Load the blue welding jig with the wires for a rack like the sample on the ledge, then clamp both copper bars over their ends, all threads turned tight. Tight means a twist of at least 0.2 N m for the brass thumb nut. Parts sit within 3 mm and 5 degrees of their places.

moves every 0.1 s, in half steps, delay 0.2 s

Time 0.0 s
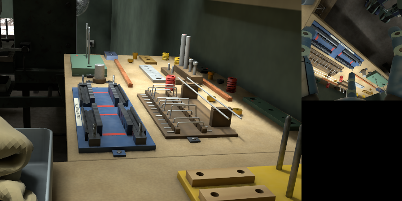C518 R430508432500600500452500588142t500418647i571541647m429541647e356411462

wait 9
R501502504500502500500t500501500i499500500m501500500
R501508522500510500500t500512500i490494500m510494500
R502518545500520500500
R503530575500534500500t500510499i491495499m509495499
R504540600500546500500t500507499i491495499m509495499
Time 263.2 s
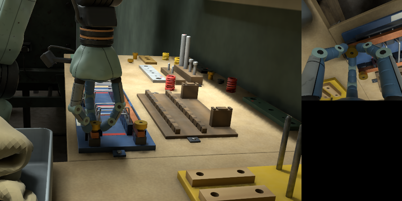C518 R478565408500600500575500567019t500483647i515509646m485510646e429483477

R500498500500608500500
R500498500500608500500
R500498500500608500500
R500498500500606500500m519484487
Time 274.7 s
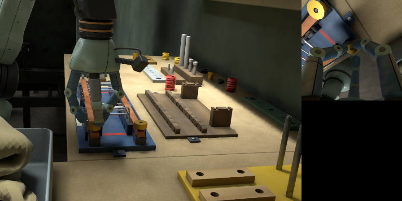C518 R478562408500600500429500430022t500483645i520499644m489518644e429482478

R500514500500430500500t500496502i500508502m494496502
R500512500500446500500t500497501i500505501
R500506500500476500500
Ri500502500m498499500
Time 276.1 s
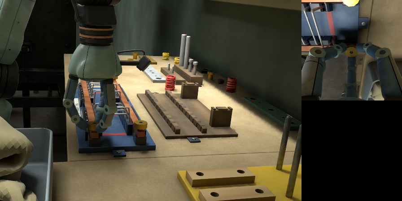C518 R478565408500600500472500404019t500482646i515509646m485509646e429483477

R500500500500510500500i473484480m527483480
R500498500500528500500m526482480
R500498500500540500500
R500500500500542500500
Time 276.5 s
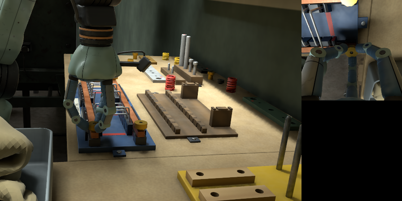C518 R478565408500600500463500407018t500483645i514509645m486510645e429483477

R500500500500542500500
R500498500500540500500
R500498500500542500500t500524485i471483477m527480478
R500498500500544500500t500528483i466483473m529477474
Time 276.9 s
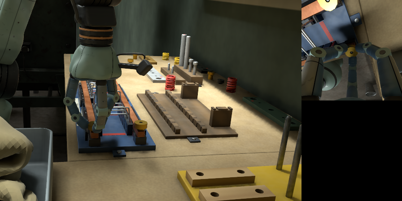C518 R478565408500600500436500423018t500483646i515507646m487511645e429483477

R502498500500542500500t500530480i462482468m530474470
R502498498500542500500t500532479i460483466m531473469
R502498498500532500500m530472469
hold
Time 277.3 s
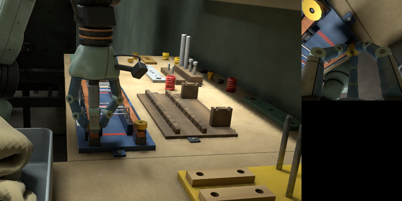C518 R478565409500600500415500447018t500483646i517506645m489512645e429483477

R502498498500504500500m528471469
hold
Ri459484466m528470469
R502498498498508500500
R502498498498520500500m527469469
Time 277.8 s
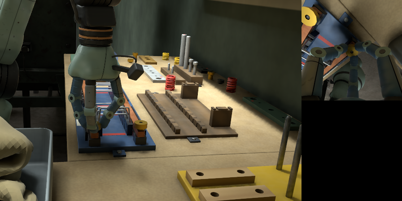C518 R478565409500600500412500452018t500483646i517506645m490512645e429483477

R502498498500526500500
R502498498500528500500t501532479i459485466m528469469
R501498496500522500500t501531479i458486465m531478471
R501498496500512500500t501531479i458485465m533483472
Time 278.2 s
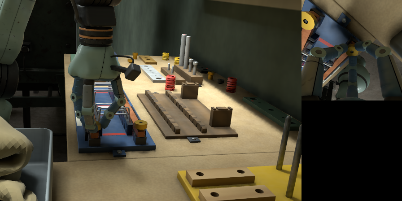C518 R478565409500600500406500465017t500483645i517506646m485502644e429483478

hold
hold
R500500498500500500500t501530479m534483472
hold
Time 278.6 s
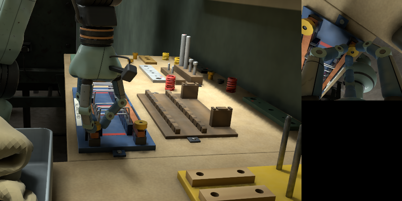C518 R479565409500600500404500472017t500484645i517507646m485502644e429483477

R500500498
Rt501530480i458483464m534484472
R500500500500500500500
Rt501529480m535485472
hold
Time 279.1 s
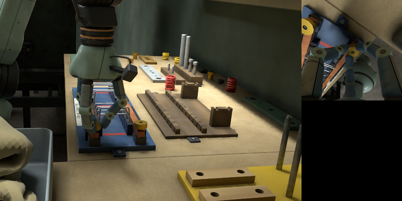C518 R479565409500600500404500471017t500485645i517507646m485503644e429483478

hold
Rt501526483i461481468m532486476
Rt500513493i479492489m516493491
Rt500499500i500500501m500500501
Rt500498500i501501500m498501500
Rt500496500i503502500m496502500
Rt500494500i503504499m494505500
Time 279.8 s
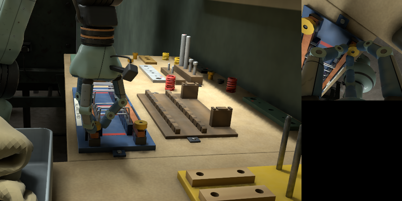C518 R479565409500600500404500471021t500482645i520508647m484504645e429483478

Rt500492501i503505500m493508501
Rt500495501i502503500m496506501
Rm498504501
R500486498500502500500
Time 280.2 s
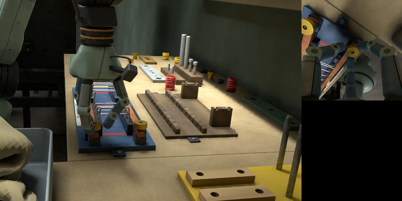C518 R479565409500600500404500471034t500475646i523512646m478511646e429483478

R499466496m500501501
R499452513500494500500
R502448534500480500500
R507454566502460502500
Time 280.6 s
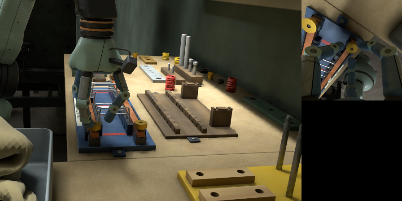C518 R478559410500600500405500470036t500474646i523513646m477513647e428482479

R509466596503444503500
R510480615503434503500
R508490617502430502500
R507498620503428503500
